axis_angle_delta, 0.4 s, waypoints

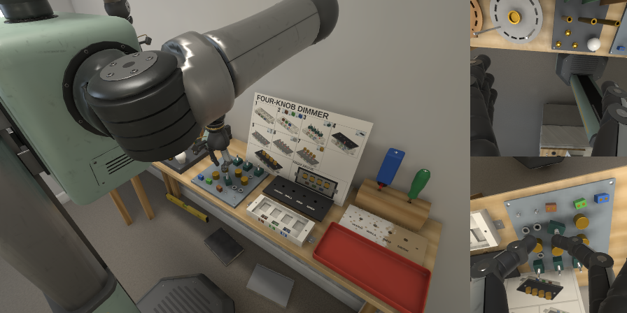R 371 -19 129, 0 3 -100, 12 99 3, 17, tips 0 -24 143, 23 100 131, 0 11 143, -23 100 131. L 390 390 348, 0 0 -100, 0 -100 0, 126, tips 0 76 145, 23 -74 147, 0 -74 147, -23 -74 147. Base. Camera -64 -496 654, 58 54 -61, 64 -77 -6

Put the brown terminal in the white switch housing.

right position: -1.0 0.6 -5.7; rotation: 0.36 -0.13 -0.92 1.4; gripper: 2.7; thumb: 0.0 0.0 0.1; index: 0.0 0.3 -0.2; middle: 0.0 1.1 0.3; ring: 0.0 0.3 -0.2
left position: 0.0 -0.1 0.0; rotation: 0.84 0.54 0.08 0.1
base: 0.0 0.0 0.0
